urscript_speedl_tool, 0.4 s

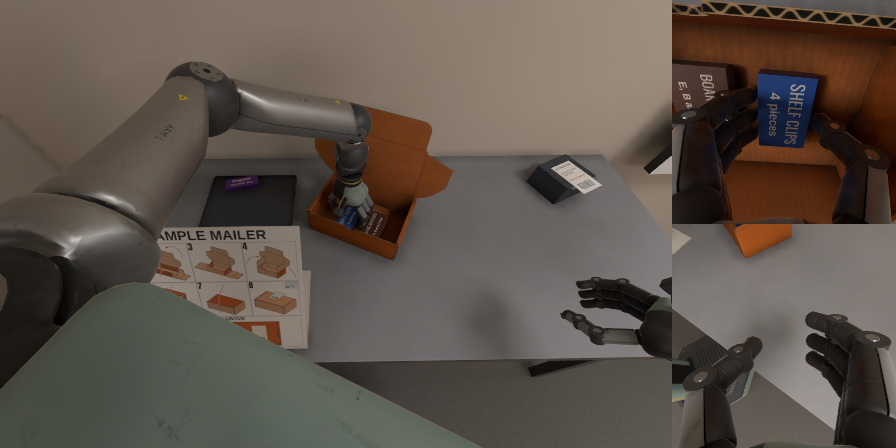R 443 512 182, -46 67 58, 79 0 62, 44, tips 0 -31 145, 23 30 147, 0 30 146, -23 30 146. L 37 668 509, 1 100 1, -90 1 43, 54, tips 0 37 144, 23 -35 146, 0 -35 146, -23 -35 147. Base. Head 24 54. Camera 691, 0 81 58, 100 0 0

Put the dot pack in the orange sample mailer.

speedl(in_tool([0.000, 0.001, 0.001, 0.00, 0.00, 0.00]), a=5) # right
rq_move(165) # right
set_thumb([0.000, 0.000, 0.000]) # right
set_index([0.000, 0.000, 0.000]) # right
set_middle([0.000, 0.000, 0.000]) # right
set_ring([0.000, 0.000, 0.000]) # right
speedl(in_tool([-0.002, -0.003, -0.146, 0.00, 0.00, 0.00]), a=5) # left
rq_move(141) # left
set_thumb([0.000, 0.000, 0.000]) # left
set_index([0.000, 0.000, 0.000]) # left
set_middle([0.000, 0.000, 0.000]) # left
set_ring([0.000, -0.003, 0.000]) # left
set_base([0.000, 0.000, 0.000])
set_head([0.00, 0.00])
